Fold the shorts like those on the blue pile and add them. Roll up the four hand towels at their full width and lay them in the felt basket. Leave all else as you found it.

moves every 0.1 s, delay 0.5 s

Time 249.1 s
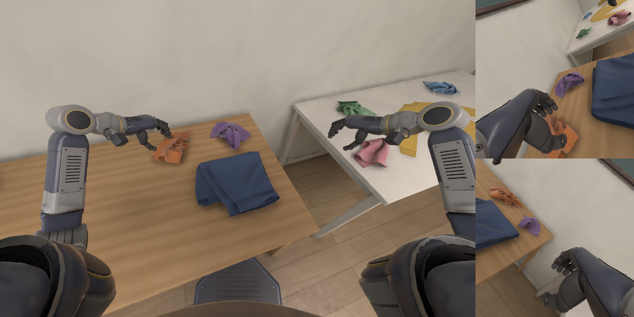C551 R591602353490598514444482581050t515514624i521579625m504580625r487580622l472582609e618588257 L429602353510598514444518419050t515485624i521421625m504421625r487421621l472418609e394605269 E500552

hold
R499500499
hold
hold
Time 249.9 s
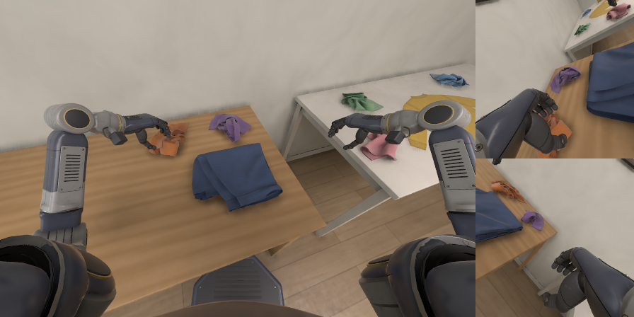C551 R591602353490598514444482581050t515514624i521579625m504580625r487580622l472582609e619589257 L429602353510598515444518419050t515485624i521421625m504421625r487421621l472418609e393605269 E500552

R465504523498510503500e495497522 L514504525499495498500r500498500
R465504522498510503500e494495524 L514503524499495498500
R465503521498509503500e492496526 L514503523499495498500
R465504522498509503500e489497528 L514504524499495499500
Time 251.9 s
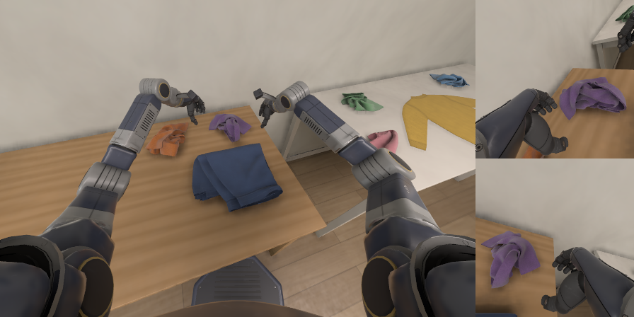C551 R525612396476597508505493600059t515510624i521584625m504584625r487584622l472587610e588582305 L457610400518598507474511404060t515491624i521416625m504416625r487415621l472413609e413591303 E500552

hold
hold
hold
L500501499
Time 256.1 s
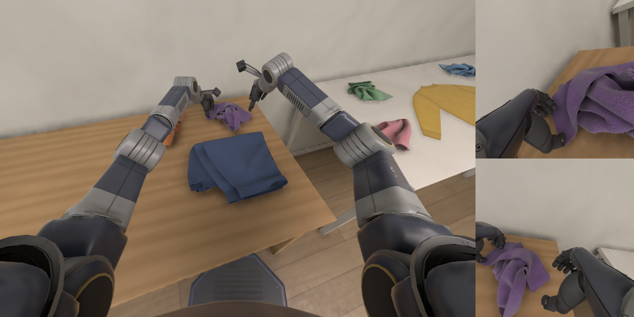C551 R514596404473596509515495599059t515510624i521584625m504584625r487584622l472587610e574570314 L464621422506600507485508401046t515483624i521423625m504422625r487422622l472420609e438576317 E500552

hold
hold
Lt501503501
Lt501500501i500502500m500503501r500503500l500503500
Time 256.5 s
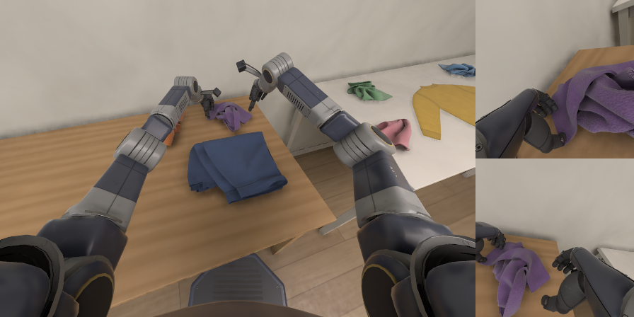C551 R514596404473596509515495599059t515510624i521584625m504584625r487584622l472587610e574570315 L464621422505600506485506401045t515483624i521423625m504422625r487422622l472420609e438575317 E500552

Lt501494500i500504500m500501500r500506500l500506500
Lt501486498i500508499m500504500l500506500
Lt501481496i500510498m500505498r500505500l500505500
L500502498m500505499r500504500l500504500
Lt500493498i500505499m500505499r500505500l500505500
Lt500502501i500501501m500502501r500504500
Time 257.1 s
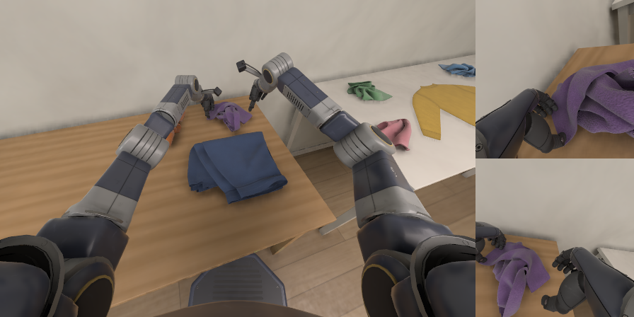C551 R514596404473596509515495599059t515510624i521584625m504584625r487584622l472587610e574570315 L464621422504600504485505401045t515482624i521423625m504423625r487422622l472420609e441573318 E500552

Lt500504502r500504500l500504500
Lt500505502m500501501r500503500l500503500
Lt500502501i500501500m500502500r500503500l500503500
Lt500499501i500502500m500503500
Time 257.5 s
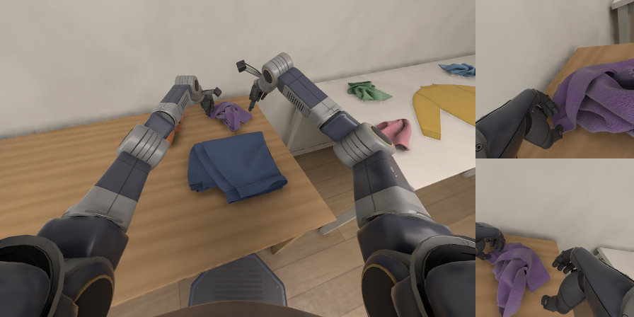C551 R514596404473596509515495599059t515510624i521584625m504584625r487584622l472587610e574570314 L464622422504600504485505401021t516466621i521433624m504428624r487429622l472427609e441573318 E500552

Lt500497500i500503500r500502500l500502500
Lt501491497i500506498m500505499r500502500l500502500
Lt501485495i500509498m500506499r500503500l500503500
Lt501485494i500509497m500507498
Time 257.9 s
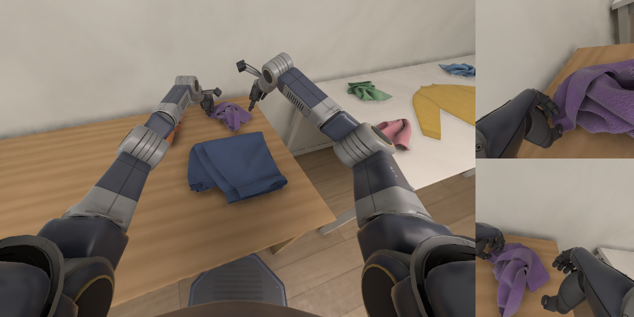C551 R514596404473596509515495599059t515510624i521584625m504584625r487584622l472587610e574570314 L464622422504600504485505401020t516467622i521434625m504430625r487434622l472432609e440573318 E500552

Lt501485494i499509497m500506498
Lt502482492i499512496m500506498r500502500l500502500
Lt502480491i499513496m500506499
Lt503478489i500515495m500506499r500502500l500502500
Lt503477488i500517494m501506498r500503500l500503500
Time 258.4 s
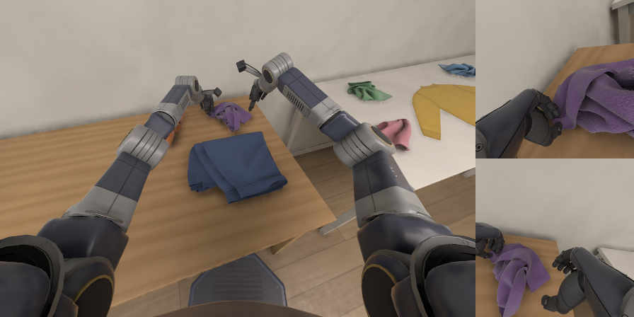C551 R514596404473596509515495599059t515510624i521584625m504584625r487584622l472587610e574570314 L464622422504600504485505401009t516461621i521439624m504435624r487437622l472435609e441573318 E500552

Lt503476487i499518493m501507497r500503500
Li499519493m501507498r500503500l500503500
Lt502476487
Lt503475487
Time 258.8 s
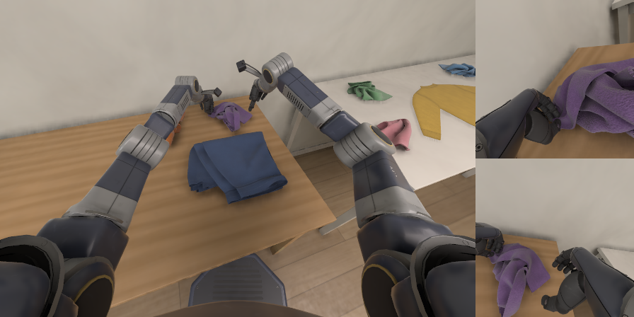C551 R514596404473596509515495599059t515510624i521584625m504584625r487584622l472587610e574570314 L464622422505600504485505401002t516457620i520440624m504440623r487440622l472438609e440573318 E500552

Lt502474486i498520492m500507497r500502500l500502500
hold
Lt502474486
Li499521492m500507497
hold
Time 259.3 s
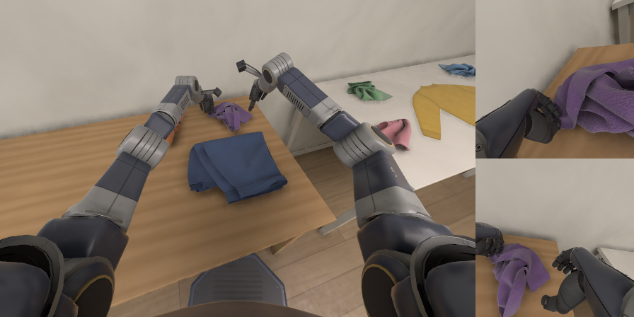C551 R514596404473596509515495599059t515510624i521584625m504584625r487584622l472587610e574570315 L464622422505600504485505401000t518456621i522440625m505443624r487444622l472442609e440573318 E500552

Lm500508497r500501500l500501500
Lt502473485i496521491
hold
Li497522491r500501500l500501500
Lm501507497
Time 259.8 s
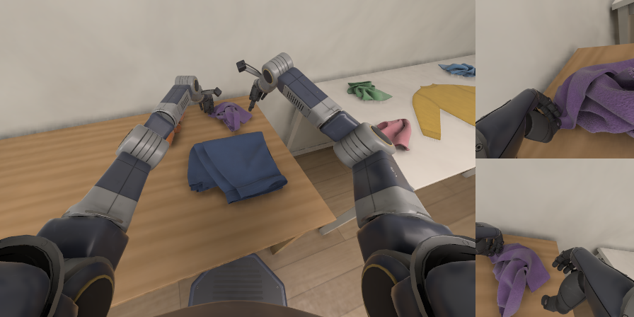C551 R514596404473596509515495599059t515510624i521584625m504584625r487584622l472587610e574570315 L464621422505600504485505401000t518456621i522440625m504443624r487446622l472444609e440573318 E500552

hold
hold
L500487495t504473485
L501472493
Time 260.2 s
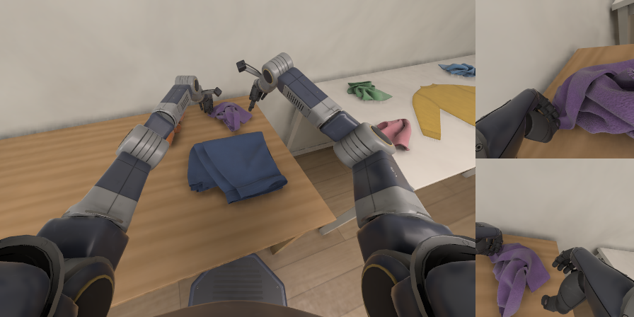C551 R514596404473596509515495599059t515510624i521584625m504584625r487584622l472587610e574570315 L465621422505600504485505401000t515456621i516439625m504444624r487446622l472444609e440573318 E500552

L503466492503499499500i504523491
L504467491506499499500
L503469491506499499500e482501496
L504469492506499499500t502474486i496524490m500504499r500501500l500501500
L504469492506499498500t503480489
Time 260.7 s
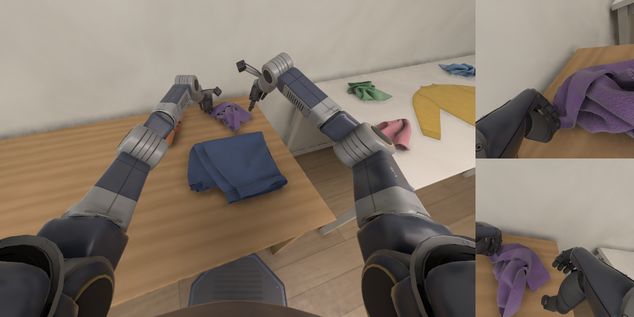C551 R514596404473596509515495599059t515510624i521584625m504584625r487584622l472587610e574570315 L464621422505600504485505401000t516456621i516439625m504444624r487447622l472445609e439573318 E500552

L504469492506498498500r500502500l500502500
L504469492506498499500i491518492m501506498r500502500
L504469492506499499500t503492495i495508497l501502500
L503467491506499498500
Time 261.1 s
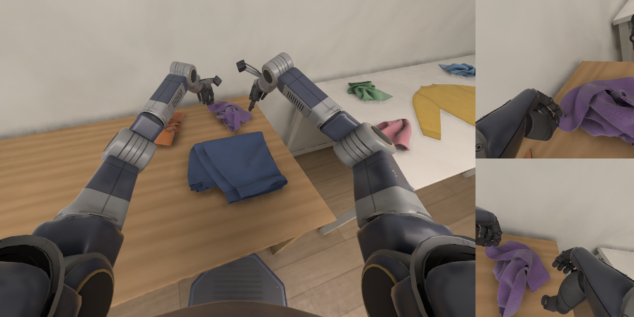C551 R514596404473596509515495599059t515510624i521584625m504584625r487584622l472587610e574570314 L466605419506599511486512402000t516448618i526441626m504449622r487447622l472445609e431574316 E500552

L502464490507499498500t503492495i497509496r500501500e491492499
L502463489507499499500t505491495i499512494l500501500
L502463489507498499500m501506497r500499500l500499500
L502463490507498499500i497510495r500499500
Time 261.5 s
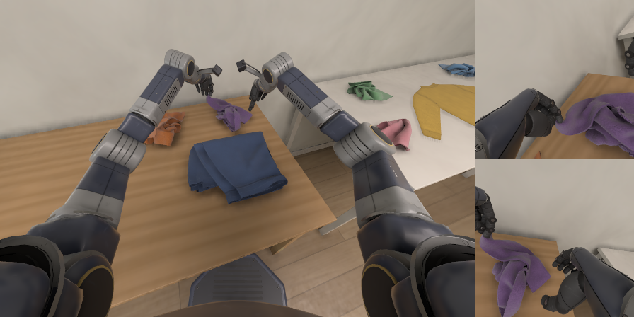C551 R514596404473596509515495599059t515510624i521584625m504584625r487584622l472587610e574570314 L467594417507598520489520403000t516437613i524455621m504449623r487449622l472447609e426574315 E500552

L502464490507498499500i498511494
L502464489507499499500t504494496i499510495m501505497
L501463489508499499500t502502502i500505497m500503499e495488500
L502463489508498499500t501509506i500500499m500500499e496487500
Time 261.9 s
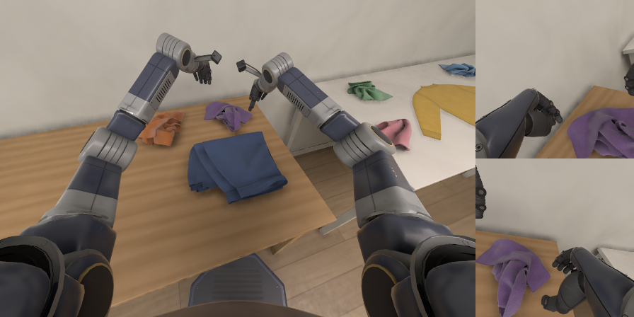C551 R514596404473596509515495599059t515510624i521584625m504584625r487584622l472587610e574570314 L469577413509595531492532405000t515437614i523454622m504449623r487450622l473448609e422571314 E500552

L502463490507498499500t500517510i502496500m500498501e499486501
L502464490507499499500t499521511i501493501m500496501
L502464489507499499500i501494501
L502463489507498499500t498521510i501495501
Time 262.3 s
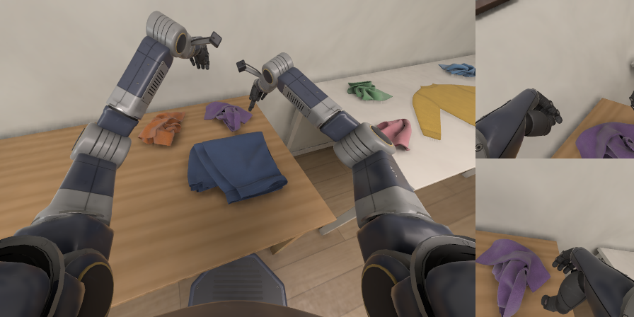C551 R514596404473596509515495599059t515510624i521584625m504584625r487584622l472587610e574570314 L470561409510591541495542409000t514436614i521454622m504449623r487449622l473447609e420568314 E500552

L502463489507498499500
L502464490508498499500i501496501
L502466491507499499500t497519507i502499501m500500501e501485500
L501479493504499499500
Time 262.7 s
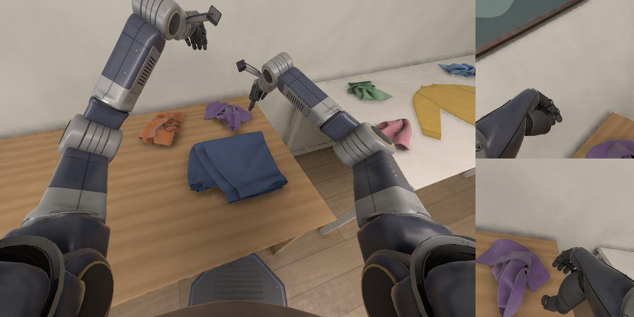C551 R514596404473596509515495599059t515510624i521584625m504584625r487584622l472587610e574570315 L470544405510585552498552415000t514437616i523451622m503448624r487449622l473447609e418562314 E500552

L500493497
Lt496515505i501499501m500499500
Lm500499500
Lt495515504i501499501
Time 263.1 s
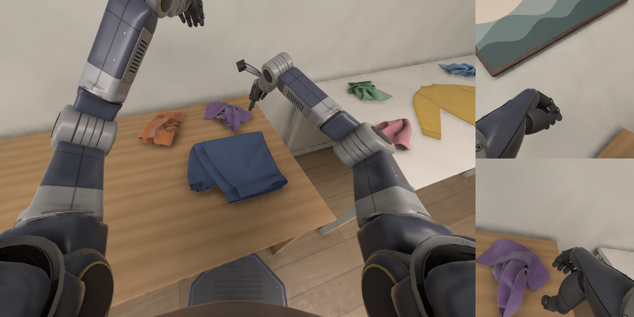C551 R514596404473596509515495599059t515510624i521584625m504584625r487584622l472587610e574570315 L471528402510579561501561421000t514438619i523449622m503447624r487449622l473447609e419556314 E500552

hold
hold
Lt495513504m500499501
hold
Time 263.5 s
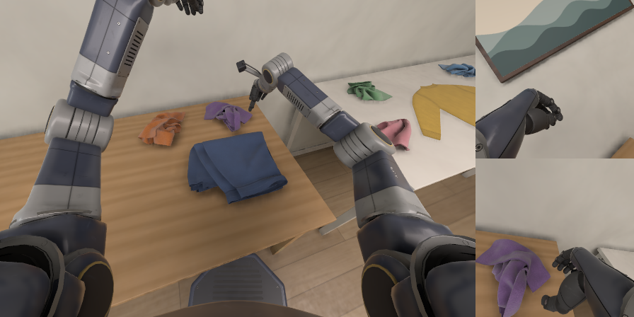C551 R514596404473596509515495599059t515510624i521584625m504584625r487584622l472587610e574570315 L471523400510576564502564423000t515441620i525450622m503449624r487449622l473447609e419554314 E500552

R497499499 L497499498i501499501 B500500498
R494499499500499500500 L494499497500499500500 B500500496
R490499500500498500500 L490499497500498500500 B500500492
R486499500500498500500 L486499497500497500500 B500500489
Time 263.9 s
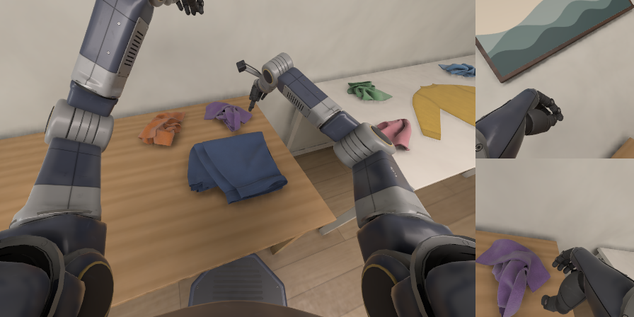C551 R514596404473596509515495599059t515510624i521584625m504584625r487584622l472587610e574570315 L471523400510576564502564423000t515443620i525450623m503450624r487449622l473447609e419554314 E500552

R482500500500497500500 L483500496500497500500 B500500486
R479500500500496500500 L480500494500497500500 B500500483
R476499499500496500500 L477499493500496500500 B500500481
R474499499501496500500 L476499493500496500500 B500500480
R473499499501496500500 L475499492500496500500m499498501e485500492 B500500479
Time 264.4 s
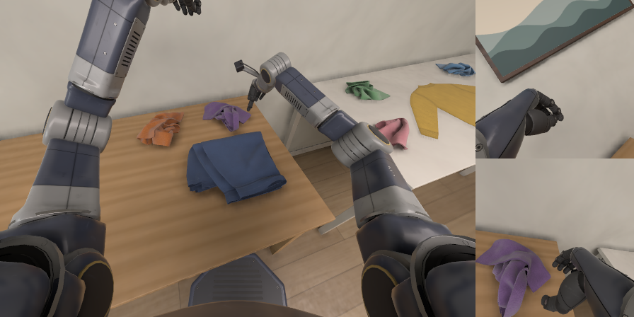C551 R512596404473596509513495599059t515510624i521584625m504584625r487584622l472587610e572570315 L469523400509576564503564423000t515444620i526450623m503450624r487449622l473447609e417554314 E500552

R473499498500496500500 L474499492500495500500e486501492 B500500478
R473499497500496500500 L475499491500495500500e488502493 B500500478
R474499498500496501500 L476500491500496501500t495511503i501498500 B500500479
R476499498501496501500 L477499491500496501500 B500500480
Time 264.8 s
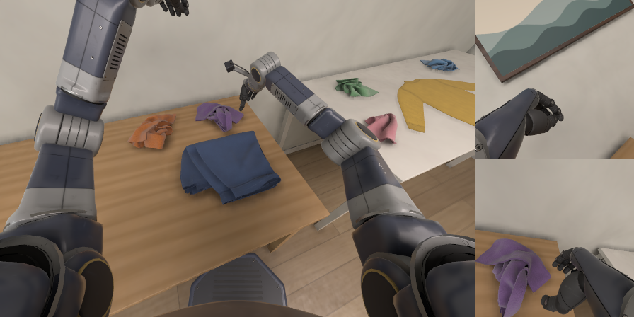C551 R503596404473596507508495600059t515510624i521584625m504584625r487584622l472587610e566569317 L460523398506576564508564423000t515444620i526450623m503450624r487449622l473447609e413556312 E500552

R478500497501496500500 L479499492500496500500 B500500482
R481499497500496500500 L483499492500497500500i501499501 B500500484
R484499496500497500500 L486499493500497500500 B500500486
R487499497 L489499494m500497501 B500500489
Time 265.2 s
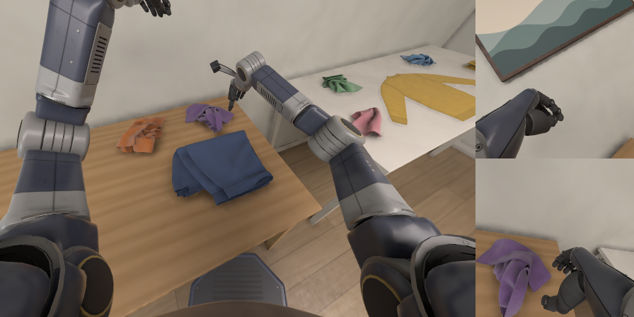C551 R491597404473596505502495600059t515510624i521584625m504584625r487584622l472587610e557567318 L448523395502576565513564424000t514444621i526450623m503451624r487449622l473447609e407557308 E500552

R492499498500499500500 L493499495500499500500 B500500493
R496499498 L496499497 B500500496
Li499500500
hold
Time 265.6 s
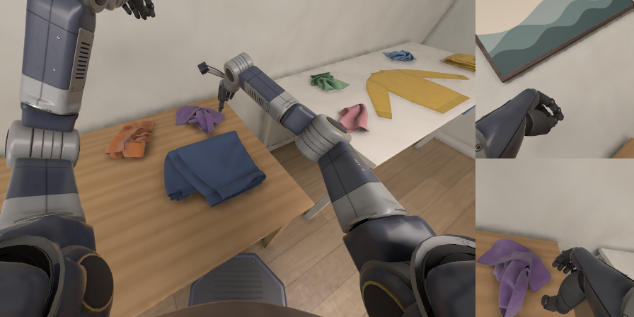C551 R480597404472596504496495600059t515510624i521584625m504584625r487584622l472587610e549567319 L439523392498576565517564425000t514445621i526450623m503451624r487449622l473447609e402559305 E500552

hold
L498516503497500500500t495512504i501499500m499495502r500497501l499498501
L495532507493500500500t494527506i501485502m498483503r500490501l498487502
L493538509492500499500t494539506i501468502m497467503r499472501l498474502
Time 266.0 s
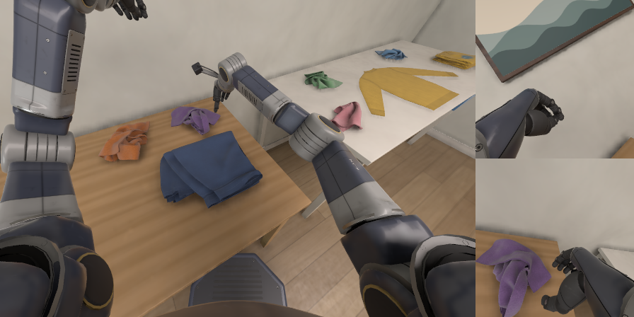C551 R476597403472596503494495600059t515510624i521584625m504584625r487584622l472587610e546566318 L435523391496576565518564425000t515446621i527450624m503451624r487449622l473447609e401559304 E500552

L493538509492500499500t494542503i501464500m499463501r500469500l500469499
L494538508492500500500t500530499i499474499m501477499l502476497e499514497
L494538508492500500500t502517498i498488499m502488498r501489499l501487497e499513497
L494537508492500500500t503508498i497496500m502496499r500493499l501494499e500514497
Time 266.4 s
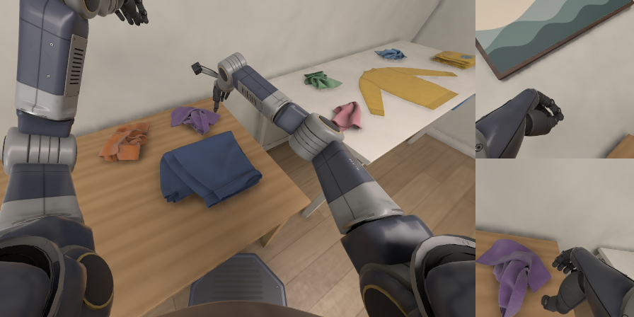C551 R476597403472596503494495600059t515510624i521584625m504584625r487584622l472587610e545566319 L434528392496578562519561423000t515447621i526449624m503451624r487448622l472446610e400561304 E500552

L494537509492500499500t503502499i496499500e502512499
L494538509492500499500i497500500l501499500
L494538508492500500500t502500500
L494538508493500500500i499501500
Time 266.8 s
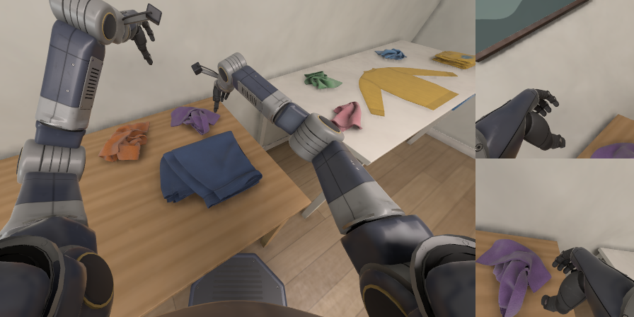C551 R476597403472596503494495600059t515510624i521584625m504584625r487584622l472587610e546566318 L430546396497586552519551416064t509492626i527412625m502414626r487417623l472414610e400568302 E500552

L494537509493500500500t501499500
L493537509492500500500t501499500m501501500
L493538509492500499500i499500501e504505501
L494538508492500499500t501500500
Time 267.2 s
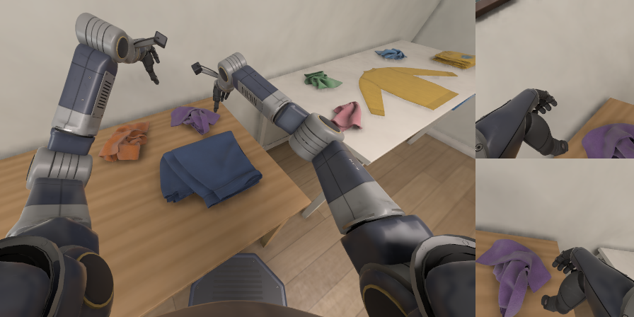C551 R476597403472596503494495600059t515510624i521584625m504584625r487584622l472587610e546566318 L427563400498591540519540410070t512496625i523410625m503411625r487411622l472409609e400574301 E500552

L494537508493500500500t501500500i499501501
L496534508494500500500i499501500
L497530508494500499500
L498529508494500499500
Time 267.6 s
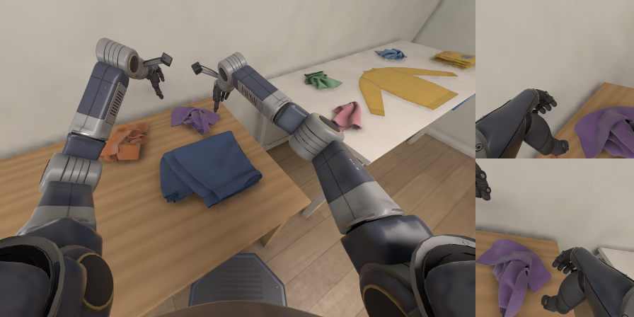C551 R476597403472596503494495600059t515510624i521584625m504584625r487584622l472587610e546566318 L424581404499596529519529406069t514495625i522411625m504411625r487411622l473410609e403579301 E500552

L497528508495500499500
L498529507495500499500
L498527507495500499500
L499516504497500499500
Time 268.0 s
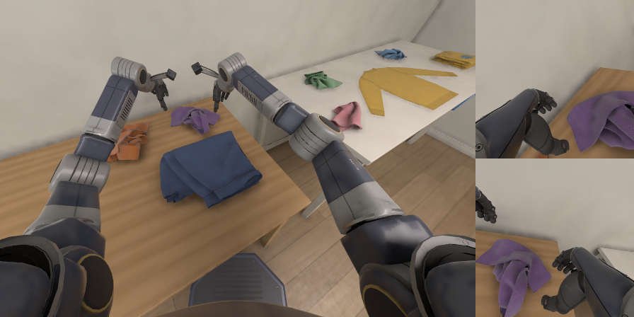C551 R476597403472596503494495600059t515510624i521584625m504584625r487584622l472587610e546566318 L421595407499598520520519404069t514495625i521412626m504412625r487411622l473410609e405581302 E500552

hold
hold
hold
hold
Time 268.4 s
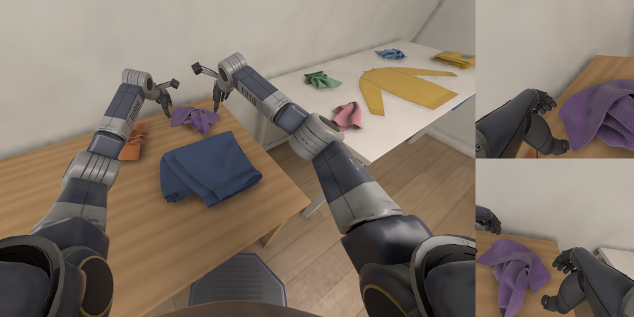C551 R476597403472596503494495600059t515510624i521584625m504584625r487584622l472587610e546566318 L420611411502600509520509402069t514495625i521412625m504412625r487411622l473410609e410582305 E500552

L502498499
hold
hold
hold
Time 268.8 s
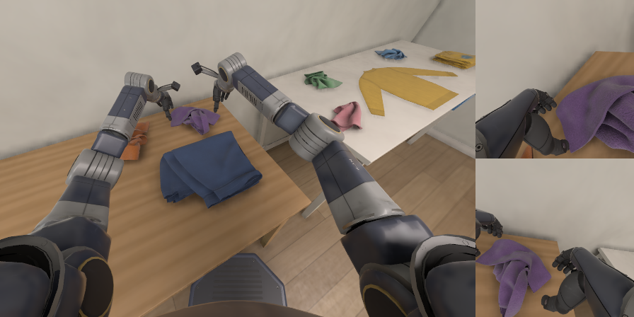C551 R476597403472596503494495600059t515510624i521584625m504584625r487584622l472587610e546566318 L419613412502600508520507402069t514495625i521412625m504412625r487411622l473410609e412582306 E500552

L503512499
L505524500
L504521500e503505500
L502511499
L500504498
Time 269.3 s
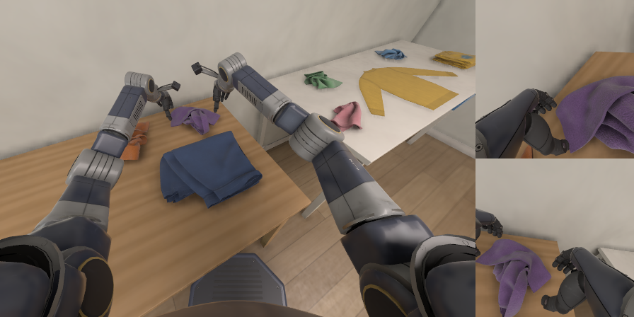C551 R476597403472596503494495600059t515510624i521584625m504584625r487584622l472587610e546566318 L420613412502600508520507402069t514495625i521412625m504412625r487411622l473410609e412582306 E500552

Lt501498500i500502500m500501500r500506500l500505500
Lt501493500i500504500m500502500
L501501499m500503500l500504500
Li500503500r500503500l499502500
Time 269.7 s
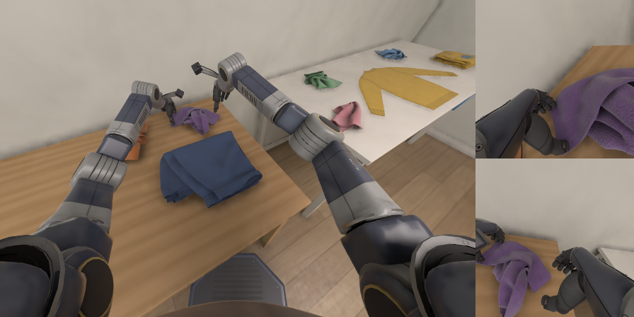C551 R476597403472596503494495600059t515510624i521584625m504584625r487584622l472587610e546566318 L421621412502600508520507402069t515495625i521412625m504412625r487411622l473410609e412584306 E500552

Lt500496500i500503500m500503500r500503500l500503500
Li500503500r500504500l500504500
Lt500498500r500502500l500502500
L500501500t500500499i500501500r500499500l500498500
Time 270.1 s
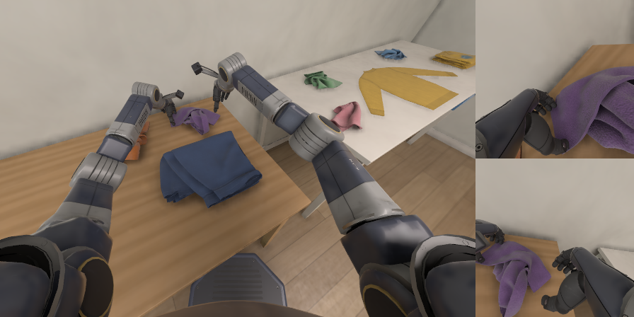C551 R476597403472596503494495600059t515510624i521584625m504584625r487584622l472587610e545566319 L421621412502600508520507402065t515493625i521414625m504413625r487416622l473415609e412585306 E500552

Lt500500499r500496500l500497500
L500501500t499500500l500497500
L500500500t500496500i500502500m500501500r500503500l500503500
L500500500t500488500i500505500m500503500r500505500l500505500
L501501500t501478498i500510499m500506499
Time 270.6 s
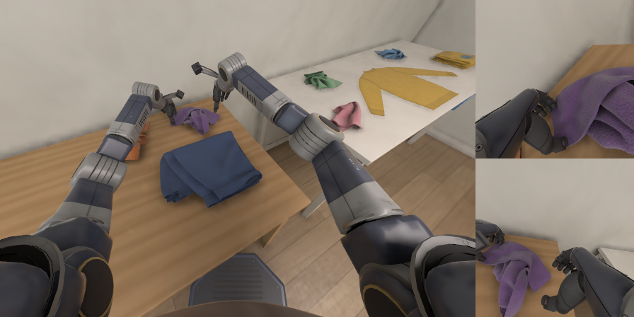C551 R476597403472596503494495600059t515510624i521584625m504584625r487584622l472587610e545566319 L421621412502600508520507402059t515490625i521416625m504416625r487420622l473419609e412585306 E500552

L501500500t502468494i500517498m500509499r500503500l500503500
L501500500t503469491i500519497m500511498r500505500l500504500
L501500500t502481495m500510499r500508500l500507500
L501500500t500498500i500507499m500508499r500510500l500510500
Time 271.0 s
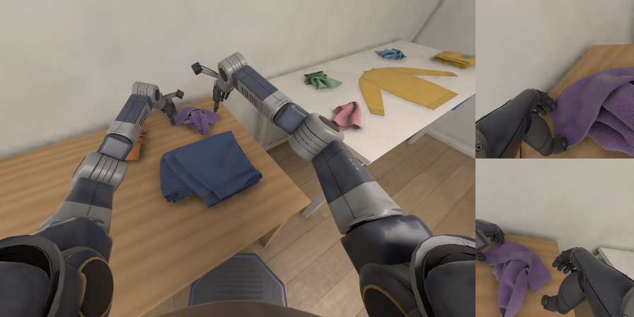C551 R476597403472596503494495600059t515510624i521584625m504584625r487584622l472587610e545566319 L421621413502600508520507402059t515491624i521417625m504416625r487417622l473416609e413584306 E500552

L501499500t499506503i500503500m500504500r500509500l500509500
L500500500t499507503m500501501r500505500l500505500
L500500500t499509503i500498501m500499501r501500500l500499500
Lt499511503i500496501m500499501r500497500
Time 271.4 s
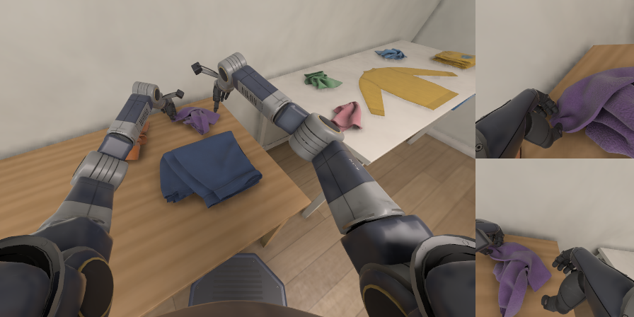C551 R476597403472596503494495600059t515510624i521584625m504584625r487584622l472587610e546566318 L421621413502600508520507402017t517460620i521432624m504425624r487423622l473422609e413584306 E500552

L500499500t499511502m500499501l500497500
Lt499509502i500495501
L501500500t499507501i500496501
Li500496501
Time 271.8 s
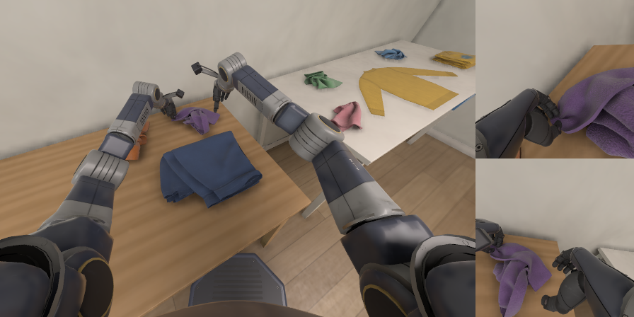C551 R476597403472596503494495600059t515510624i521584625m504584625r487584622l472587610e546566318 L420622414502600508520507402013t516462621i521436624m504433624r487434622l473432609e414584307 E500552

Li500497501
hold
Lt500502501
hold
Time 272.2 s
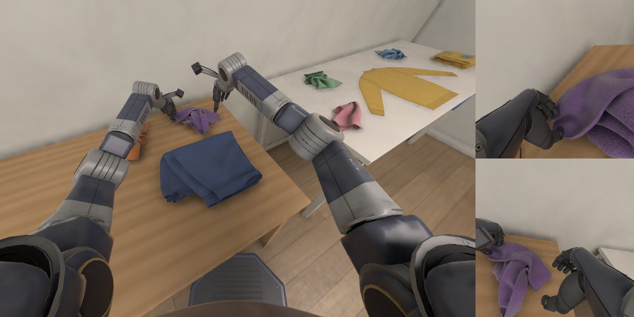C551 R476597403472596503494495600059t515510624i521584625m504584625r487584622l472587610e545566318 L420621414502600508520507402026t515473624i521433624m504432625r487431622l473429609e414583307 E500552

Lt500498500i500502500m500502500r500502500l500502500
Lt501490498i500505499r500506500l500506500
L500501500t502480495i500511498m500505499
Lt503469489i500516495m500508497l500505500
L501500500t503470487i499517494m500509497r500503500l500503500
Lt503477489i499516494m500509497r500503500l500503500
L501499500r500503500l500503500
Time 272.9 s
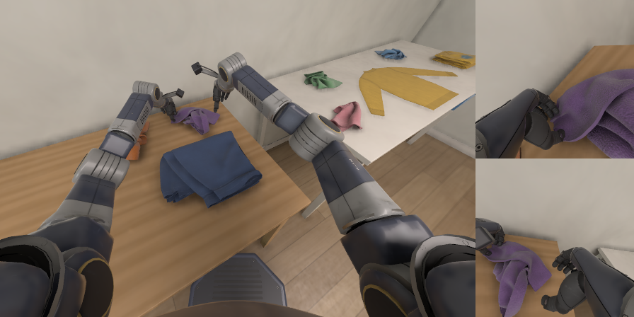C551 R476597403472596503494495600059t515510624i521584625m504584625r487584622l472587610e545566318 L420621415502600508520507402030t515476625i521431625m504432625r487432622l472430609e414583307 E500552

Lt502480490i500517495m500508498r500503500l500503500
L501499500t502479489i500518494r500503500l500503500
L500500500t502478489m501509498r500503500
L501500500t502476488i499519493m501509497r500503500l500503500
